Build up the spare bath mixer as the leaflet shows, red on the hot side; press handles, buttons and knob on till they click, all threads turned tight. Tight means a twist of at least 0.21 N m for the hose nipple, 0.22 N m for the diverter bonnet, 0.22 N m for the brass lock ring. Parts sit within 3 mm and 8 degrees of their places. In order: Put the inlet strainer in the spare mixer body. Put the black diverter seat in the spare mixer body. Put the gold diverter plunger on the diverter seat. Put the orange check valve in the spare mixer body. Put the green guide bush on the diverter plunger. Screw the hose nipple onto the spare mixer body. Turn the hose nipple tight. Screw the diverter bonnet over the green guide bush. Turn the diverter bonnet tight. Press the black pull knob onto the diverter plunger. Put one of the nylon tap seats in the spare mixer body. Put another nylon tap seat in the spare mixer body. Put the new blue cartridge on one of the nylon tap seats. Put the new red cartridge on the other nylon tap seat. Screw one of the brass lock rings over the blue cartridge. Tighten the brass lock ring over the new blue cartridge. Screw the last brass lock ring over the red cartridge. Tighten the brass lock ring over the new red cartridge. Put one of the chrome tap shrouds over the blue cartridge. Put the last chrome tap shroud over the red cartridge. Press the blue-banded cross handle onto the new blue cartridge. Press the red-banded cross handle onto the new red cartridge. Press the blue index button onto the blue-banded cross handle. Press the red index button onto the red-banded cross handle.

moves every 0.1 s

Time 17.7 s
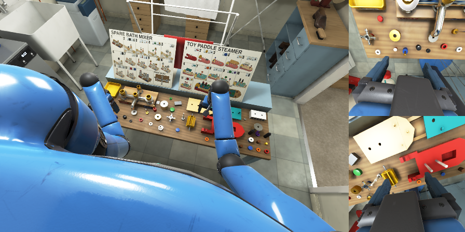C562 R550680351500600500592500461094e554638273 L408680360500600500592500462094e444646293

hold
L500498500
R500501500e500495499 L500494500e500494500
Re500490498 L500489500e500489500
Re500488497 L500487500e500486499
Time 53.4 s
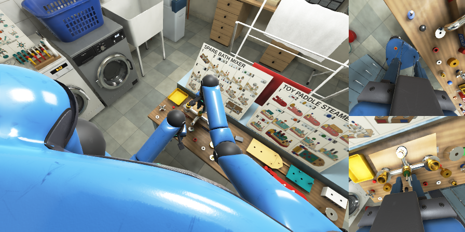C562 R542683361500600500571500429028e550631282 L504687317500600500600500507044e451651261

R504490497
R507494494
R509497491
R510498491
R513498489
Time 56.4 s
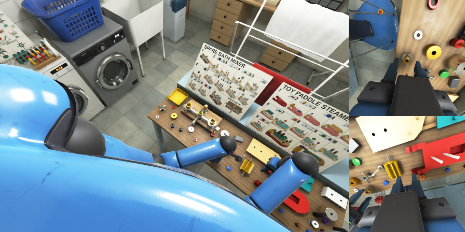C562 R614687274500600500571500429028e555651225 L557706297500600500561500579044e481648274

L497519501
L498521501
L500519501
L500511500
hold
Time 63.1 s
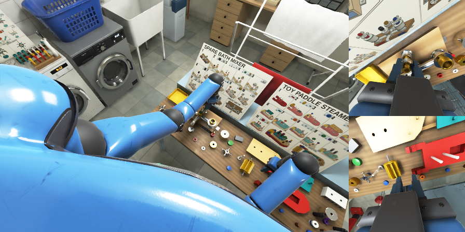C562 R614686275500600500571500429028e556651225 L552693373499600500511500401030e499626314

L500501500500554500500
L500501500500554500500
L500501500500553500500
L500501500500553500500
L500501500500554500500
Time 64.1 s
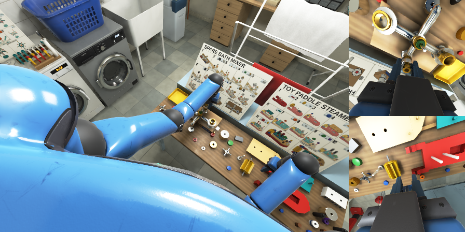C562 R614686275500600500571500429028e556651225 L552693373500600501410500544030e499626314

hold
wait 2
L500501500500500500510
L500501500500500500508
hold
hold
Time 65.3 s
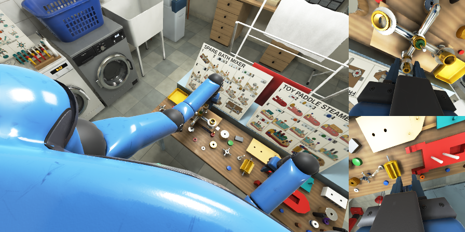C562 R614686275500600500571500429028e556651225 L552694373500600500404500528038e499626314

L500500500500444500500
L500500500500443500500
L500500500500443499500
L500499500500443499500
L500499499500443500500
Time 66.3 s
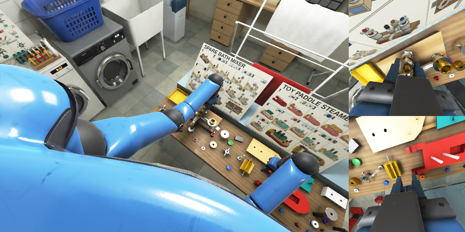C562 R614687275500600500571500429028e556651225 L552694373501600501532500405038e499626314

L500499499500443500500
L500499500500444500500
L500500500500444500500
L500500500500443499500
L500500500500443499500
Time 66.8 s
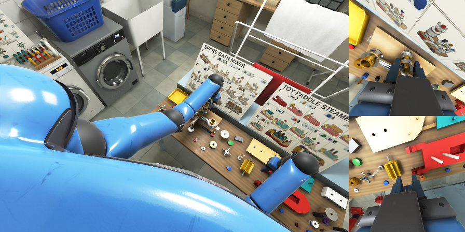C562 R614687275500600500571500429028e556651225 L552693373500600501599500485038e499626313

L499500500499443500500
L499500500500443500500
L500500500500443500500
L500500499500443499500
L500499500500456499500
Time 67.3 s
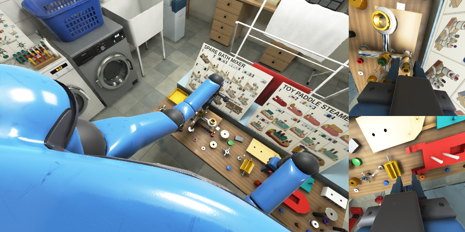C562 R614687275500600500571500429028e556651225 L552694373500600501559500581038e499626314

L499500500500480500500
L500499500500495500500
hold
hold
L500500500500501500481
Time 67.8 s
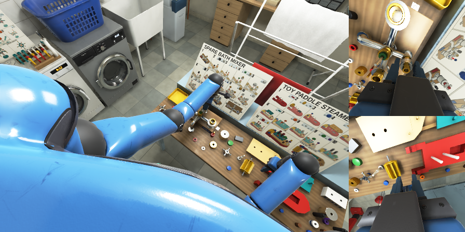C562 R614687275500600500571500429028e556651225 L552694373500600500543500590038e499626314

hold
hold
hold
hold
hold
L500499500501512500500
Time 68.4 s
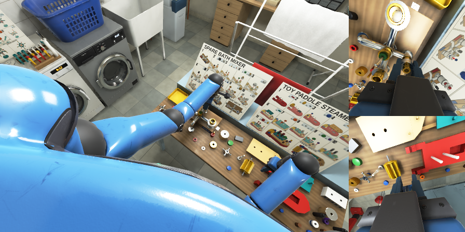C562 R614686275500600500571500429028e556651225 L552694373500600500544500590030e499626314

L500500500501533500500
L500500500500547500500
L500500500500551500500
L500500501500552500500
L500500501500553500500
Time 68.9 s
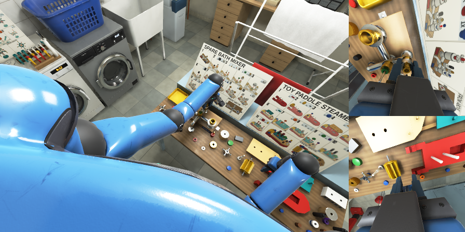C562 R614686275500600500571500429028e556651225 L552694373500600500596500529030e499626314

L500500501501552500500
L500500500500552500500
L500500500500552500500
L500500500500552500500
L501500500500552500500
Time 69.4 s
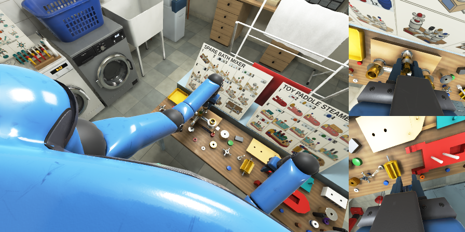C562 R614687275500600500571500429028e556651225 L552694373500600500576500435030e499626314

L501500500500553500500
L500500500500552500500
L500500500500552500500
L500500500500552500500
L500500500500552500500
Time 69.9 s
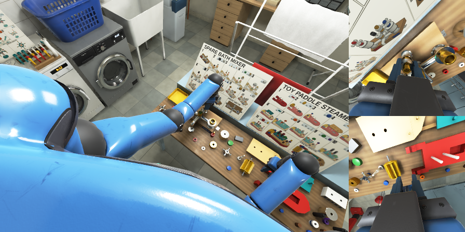C562 R614687275500600500571500429028e556651225 L552694373500600500486500401030e499626314

L500500500500552500500
L500500500500553500500
L500500500500553500500
L500500500501552500500
L500500500501552500500
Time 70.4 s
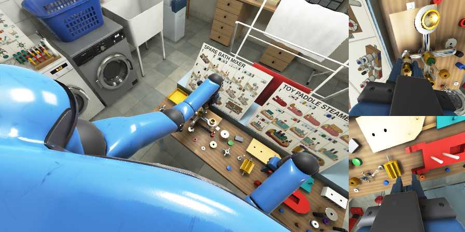C562 R614687275500600500571500429028e556651225 L552694373500600500409500459030e499626314

L500500500500552500500
L500500500500552500500
L500500500500552500500
L500500500500541500500
L500499500500519500500
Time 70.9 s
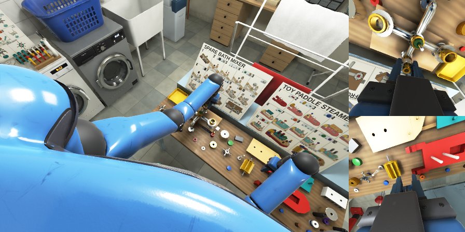C562 R614687275500600500571500429028e556651225 L552694373500600500413500549030e499626314

hold
hold
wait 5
L500498500501500500510
L500498500501500500509
hold
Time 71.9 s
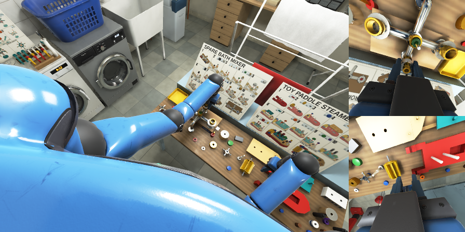C562 R614687274500600500571500429028e556651225 L552694373500600500415500552031e499626314

hold
L500500499500487500500
L500501500500464500500
L500500500500449500500
L500500500500444500500
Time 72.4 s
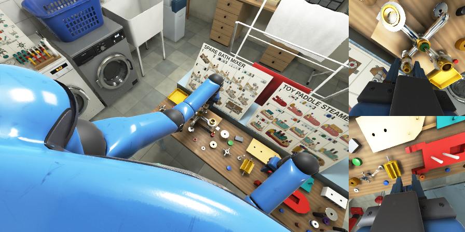C562 R614687275500600500571500429028e556651225 L552694373500600501402500518039e499626314

L500500500500443500500
L499500500500443500500
L499499499500443500500
L500499499500443500500
L500500500500443500500
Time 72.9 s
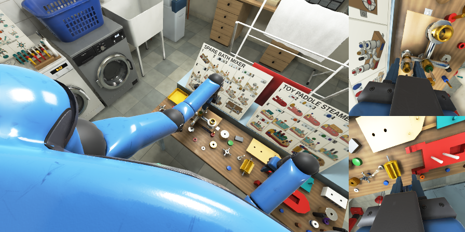C562 R614687275500600500571500429028e556651225 L552693373500600500447500415039e499626314

L500500500499443500500
L500500500499443500500
L500500500500443500500
L500500500500443500500
L500500499500443500500
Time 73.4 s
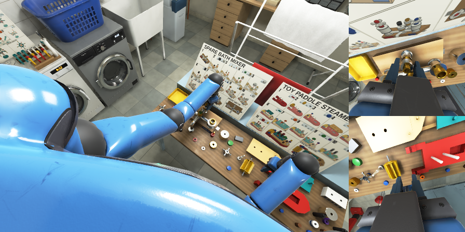C562 R614687275500600500571500429028e556651225 L552694373500600499542499409039e499626314

L500499500500443500500
L500499500500443500500
L500499500500443500500
L500500499500443500500
L500500500500444500500
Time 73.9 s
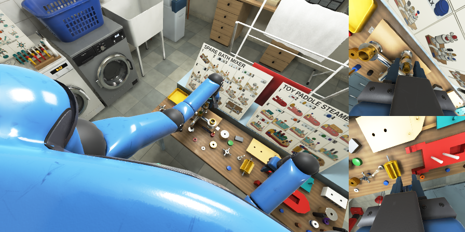C562 R614687275500600500571500429028e556651225 L552694373500600500600500506039e499626314

L500500500500444500500
L500500500500443500500
L500500500500443500500
L500499500500456500500
L500499500500480500500
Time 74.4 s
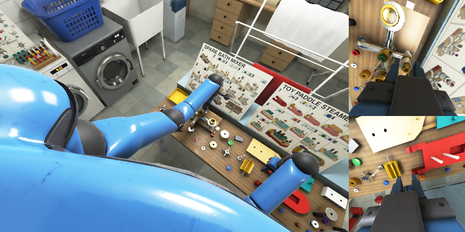C562 R614687275500600500571500429028e556651225 L552694373500600500548500588039e499626314

L500500500500495500500
hold
hold
L499499500500501500481
hold
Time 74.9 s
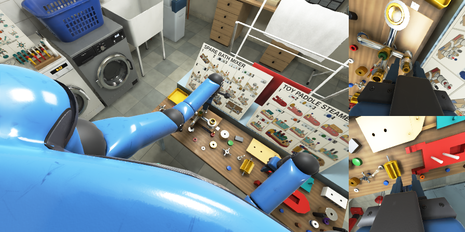C562 R614687275500600500571500429028e556651225 L552693373500600500544500590039e499626314

L500500499
hold
hold
hold
L500500500500512500500
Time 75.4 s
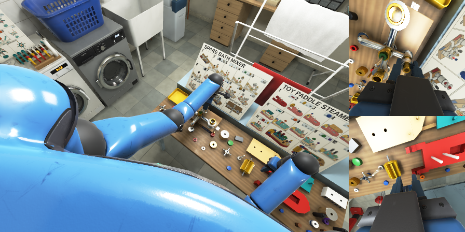C562 R614686275500600500571500429028e556651225 L552693373500600500544500590030e499626314

L500500500500533500500
L500500500500547500500
L500500500500551500500
L500500500500552500500
L500500500500552500500
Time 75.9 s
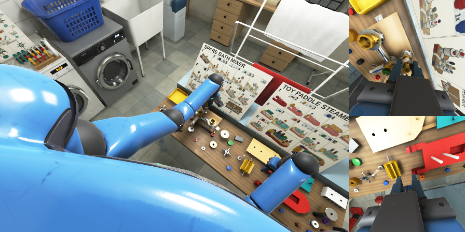C562 R614687275500600500571500429028e556651225 L552694373500600500598500518030e499626314

L500500500500552500500
L500500500500552500500
L500500500500552500500
L500500500500552500500
L501500500500552500500
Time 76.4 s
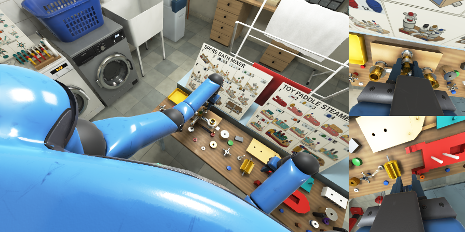C562 R614687275500600500571500429028e556651225 L552694373500600500569500427030e499626314

L501500500500552500500
L500500500500553499500
L500500500500553499500
L500500500500552500500
L500500500500552500500
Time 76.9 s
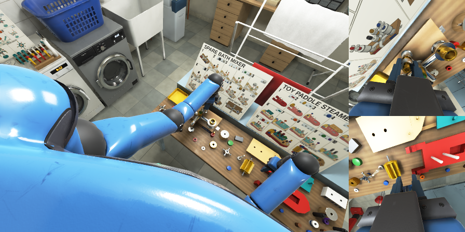C562 R614687275500600500571500429028e556651225 L552694373500600500485500401030e499626314

L500500500500552500500
L500500500500552500500
L501500500500552500500
L501500500500552500500
L500500500500552500500
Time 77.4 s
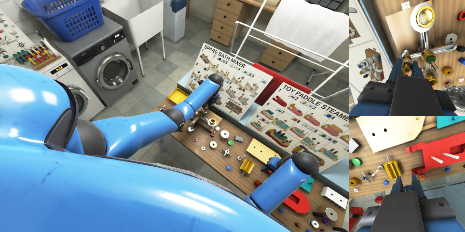C562 R614686275500600500571500429028e556651225 L552694373500600500409500459030e499626314

L500500500500552500500
L500500500500552500500
L500500500500552500500
L500500500500540500500
L500500500500519500500
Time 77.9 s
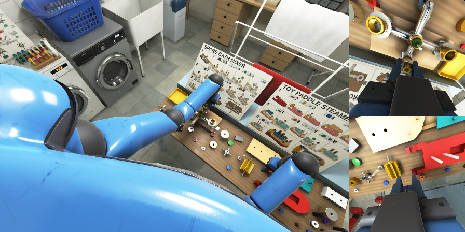C562 R614686275500600500571500429028e556651225 L552694373500600500414500551030e499626314

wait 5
L500501500
hold
hold
L500501500500500500510
L500501500500500500509
hold
hold
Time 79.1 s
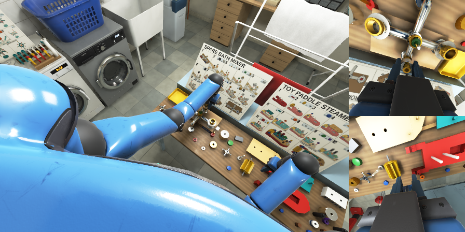C562 R614687275500600500571500429028e556651225 L552694373500600500415500552039e499626314

hold
hold
L500499500500487500500
L500499500501464500500
L500500500501448500500
